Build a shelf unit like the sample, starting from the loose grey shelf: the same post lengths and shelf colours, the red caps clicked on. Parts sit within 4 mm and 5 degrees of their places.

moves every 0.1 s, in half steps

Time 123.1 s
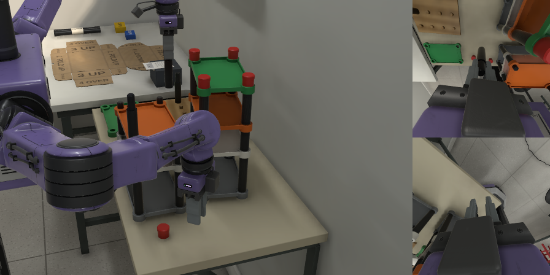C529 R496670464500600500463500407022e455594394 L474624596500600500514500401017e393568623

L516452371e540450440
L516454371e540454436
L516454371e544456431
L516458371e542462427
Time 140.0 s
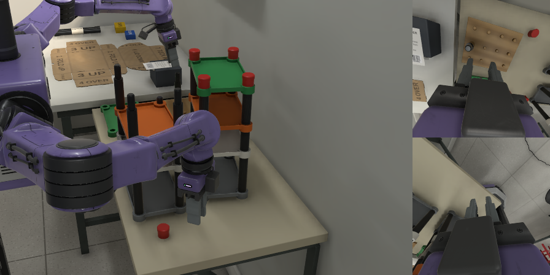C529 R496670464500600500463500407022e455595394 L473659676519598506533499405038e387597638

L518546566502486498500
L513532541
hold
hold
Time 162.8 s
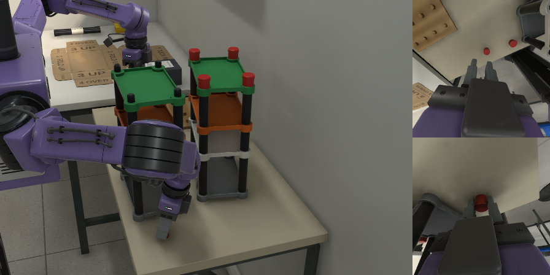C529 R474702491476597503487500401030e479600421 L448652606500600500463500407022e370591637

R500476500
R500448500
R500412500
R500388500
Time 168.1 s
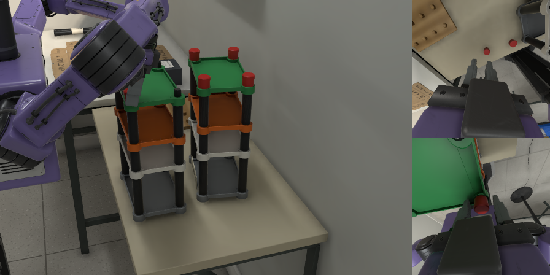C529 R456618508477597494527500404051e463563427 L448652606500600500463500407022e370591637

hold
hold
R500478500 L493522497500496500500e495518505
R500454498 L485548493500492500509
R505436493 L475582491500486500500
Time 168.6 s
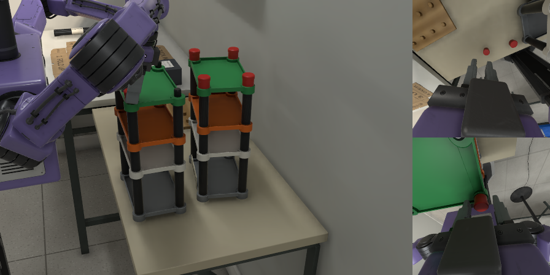C529 R456615507477597494527500404051e462562427 L447656606500600500465500406031e370593638

R510434488500500498500 L468602488500482500511
R523450476501502496500 L464618487500478500500
R534470462501502494500 L462624485500478500510
R551502445501500492500 L464622485500478500500
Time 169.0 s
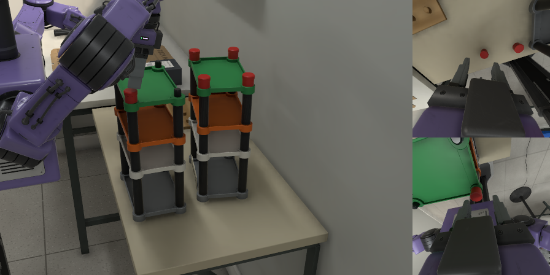C529 R460606504479598495526501403051e459561424 L442675604500600500477500403052e368600639

R562528430502500490500 L466612485500480500500
R570552422502500488500 L474588489500484500500e506522503
R574568418503500486500 L481564492
R572580420503500486500 L491536494500496498500
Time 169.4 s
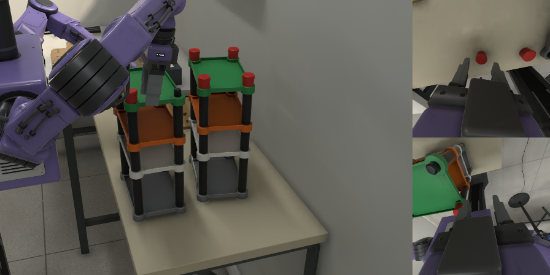C529 R471613491485599497526501403051e457568413 L437692602499600500486500401052e369604640

R570586422503500486500 L496516497500498498500
R567590425502500488500
R567594427500500488500 L500500500
R564598429500500488500
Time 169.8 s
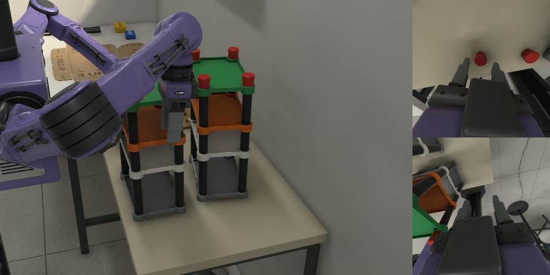C529 R481626480491600499526501403051e456579402 L436694602500600500487500401052e369605640

R562600432500500488500
R556600439502500488500
R549594446502500490500
R536580460501498492500
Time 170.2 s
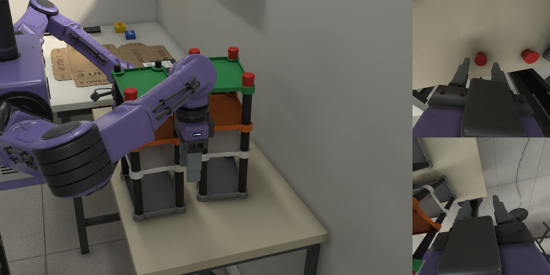C529 R493645467498600500526501403051e454590394 L436694602500600500487500401052e369605640

R523560474
R510534488
hold
hold
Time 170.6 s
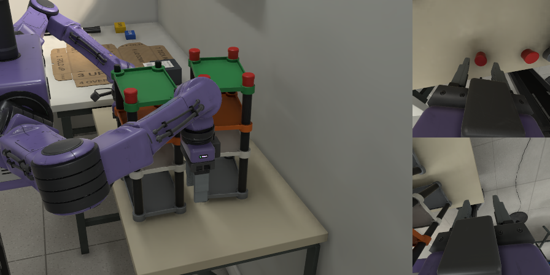C529 R496652464499600500527500404051e453594392 L436694602500600500487500401052e369605640

hold
L500518500
L502538502
L502550502
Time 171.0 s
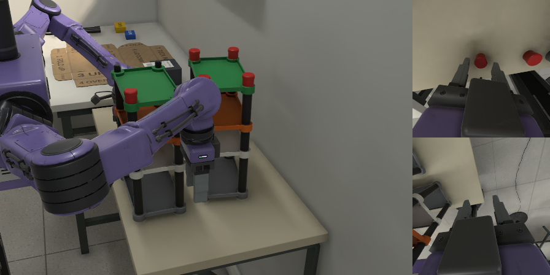C529 R496652464500600500527500404051e453594392 L436697602500600500487500401052e371604640

L502546502
L500530500
R500500500
hold
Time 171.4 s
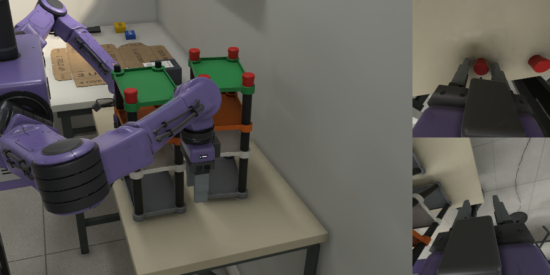C529 R496652464500600500527500404051e453594392 L436702602500600500487500401052e376603640

L500500500500500500460
L500500500500500500460
L500500500500500500462
hold
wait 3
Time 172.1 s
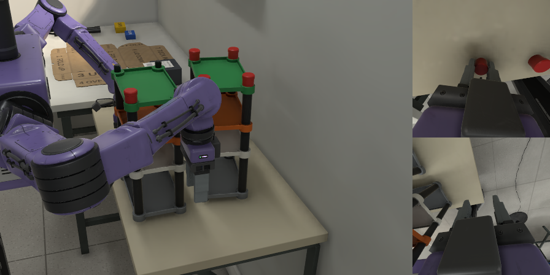C529 R496652464500600500527500404051e453594392 L436702602500600500487500401030e375604640

L500474500
L502446500
L503412496
L501390494
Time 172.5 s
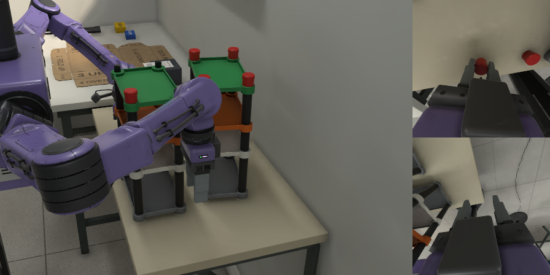C529 R496652464500600500527500404051e453594392 L437692602501600500487500401030e371604640

L504374491e458506496
L507366487e472498497
L509362483
L510362479
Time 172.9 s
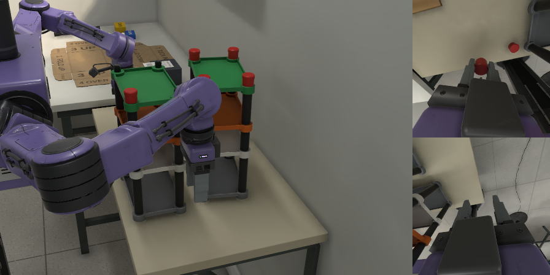C529 R496652464500600500527500404051e453594392 L438669600501600500487500401030e364604639

L513364472
L517366466
L522368459e536418482
L525370454e539416477
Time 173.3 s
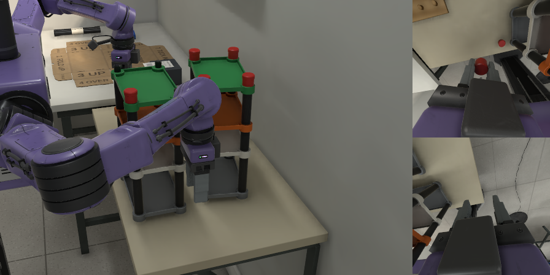C529 R496652464500600500527500404051e453594392 L441646594501600500487500401030e368592637

R500500500 L529374444e544412470
L534378437e551414465
L538386428e557414456
L544394419e561414446
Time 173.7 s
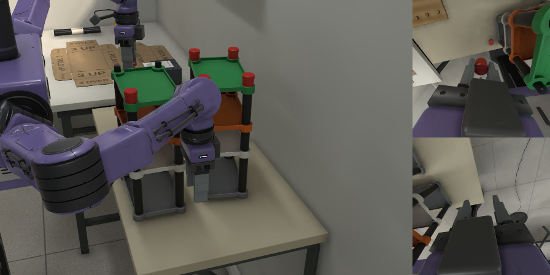C529 R496652464500600500527500404051e453594392 L447626583500600501487501401030e376577631

L547402411e563412435
L553410404e567416427
L556422397e570424420
L559434391e573436414
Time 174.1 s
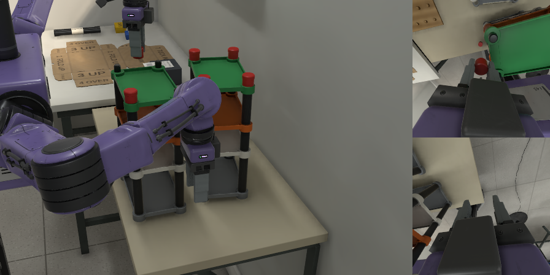C529 R496652464500600500527500404051e453594392 L455612569500600501487501401030e388562619

L562448386e576446409
L563460382e577458403
L566472378e580468401
L566482376e580480397
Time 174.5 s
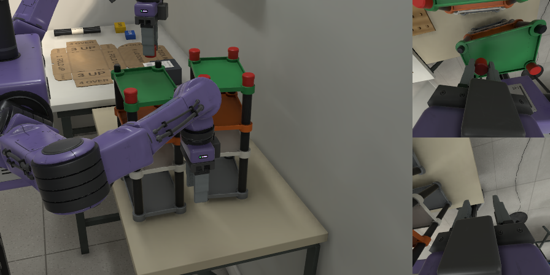C529 R496652464500600500527500404051e453594392 L467603547500600501488501401030e401554603

L568494376e579492395
L568504376e577502392
L565516382e567508391
L560524389
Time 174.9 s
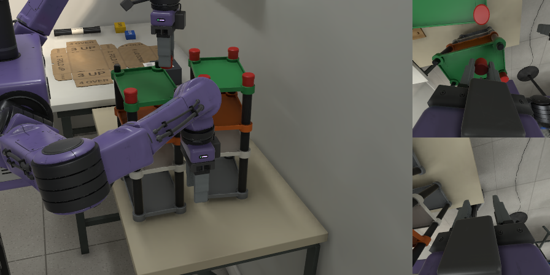C529 R496652464500600500527500404051e453594392 L478604527499600501487501401030e414553584

L547530413
L534528439
L518520469
hold
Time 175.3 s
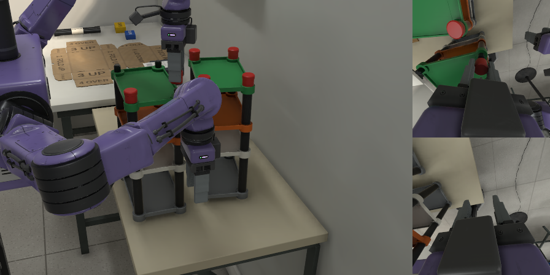C529 R496652464500600500527500404051e453594392 L484608517500600500487500401030e421556572

hold
hold
hold
L502516500
L504530503
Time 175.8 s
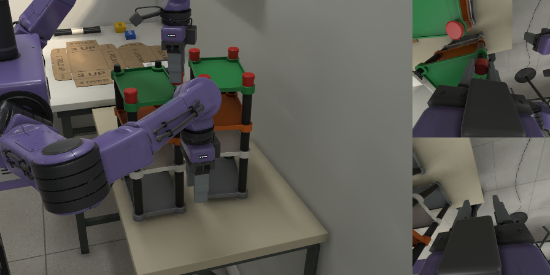C529 R496652464500600500527500404051e453594392 L484608516500600500487500401030e421556572

L502542502
L500544502
L500540500
L500538500
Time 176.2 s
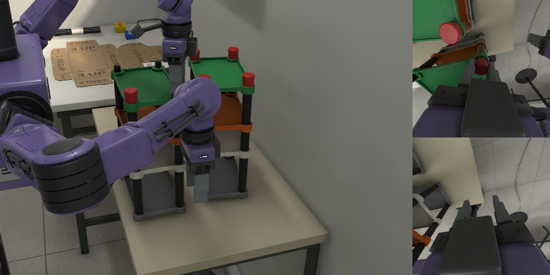C529 R496652464500600500527500404051e453594392 L484616517500600500487500401030e422557573

L500534500e511510508
L500540500
L502540500
L502540500
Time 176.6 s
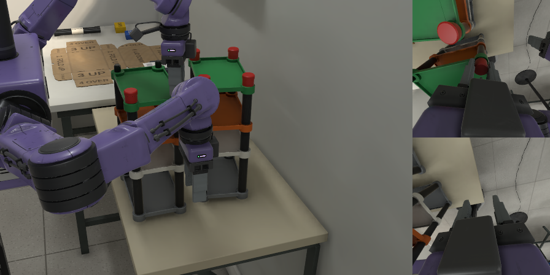C529 R495652464500600500527500404051e453594392 L484617517502600499488500401031e423557574

L506502501500500502500
hold
hold
hold
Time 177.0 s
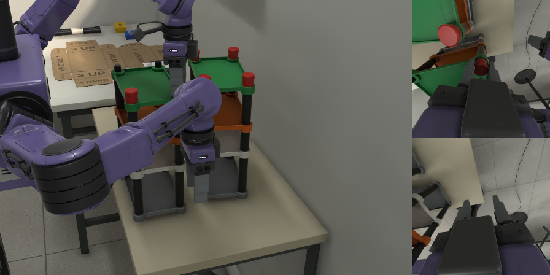C529 R496653464500600500527500404051e453594392 L485617517501600499488499401030e422558574

hold
hold
hold
hold
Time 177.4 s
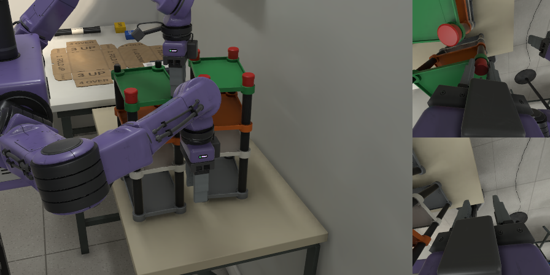C529 R496652464500600500527500404051e453594392 L485617517501600499488499401030e422557574

L498494500
L494490499500500498500
hold
hold
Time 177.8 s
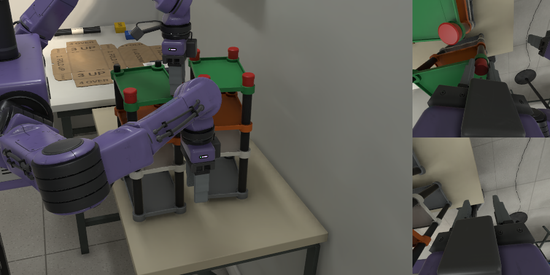C529 R496652464500600500527500404051e453594392 L484616517502600499488500401030e422557574

L498496500
hold
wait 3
L500504500
L500510500500500500522
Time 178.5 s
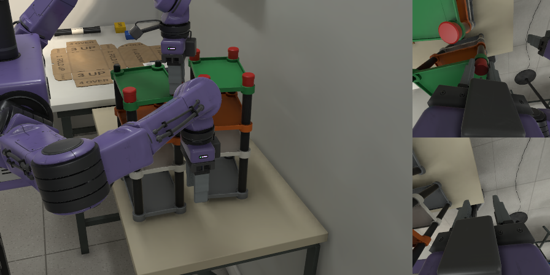C529 R496652464500600500527500404051e453594392 L484616516502600499488500401030e421557574

hold
hold
hold
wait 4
L498502502
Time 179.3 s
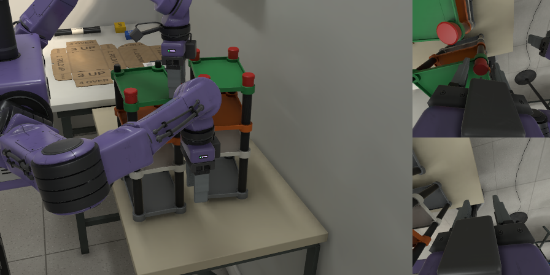C529 R496652464500600500527500404051e453594392 L484617516502600499488500401052e422557574

hold
hold
L500500500
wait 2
L500478500
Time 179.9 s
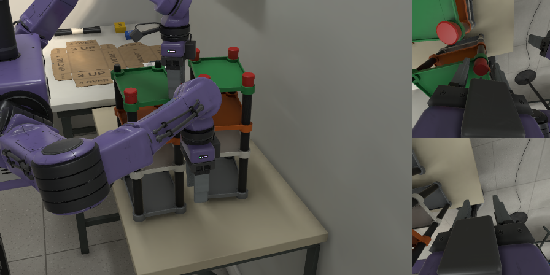C529 R496652464500600500527500404051e453594392 L484617517502600499488500401052e422557574

L500456502
L502442511
L505444525
L514450554500500498500e492496529
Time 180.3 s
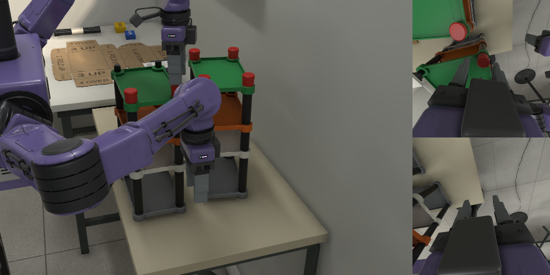C529 R496652464500600500527500404051e453594392 L484608519502600499488500401052e420555574

L525454584501500496500
L532460610499500494500
L535464625500500492500
L534472631500500492500
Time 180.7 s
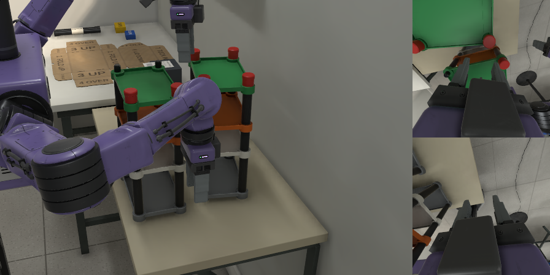C529 R496652464500600500527500404051e453594392 L490601538506600499488500401052e418555583

L536476631500500492500e487514567
L538486631500500492500e492520566
L538494631e494526562
L538502633501500494500e493526558
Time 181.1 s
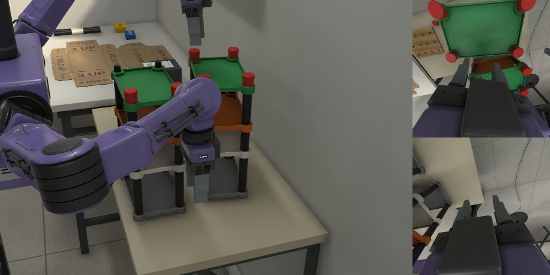C529 R496652464500600500527500404051e453594392 L496599560510599498488499401052e416558594

L536510633501500492500e496528556
L536520631501500492500e496532554
L537528629500500492500e499536551
L537538625500500492500e499540549
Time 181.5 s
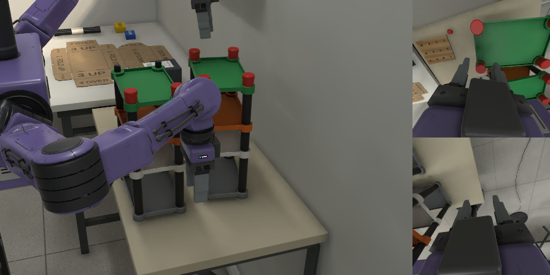C529 R496652464500600500527500404051e453594392 L503602583515599498487500401052e415563604

L536548623500500492500e501542547
L533562618500500492500e502546545
L530572611e504548542
L529582605501500494500e505550538
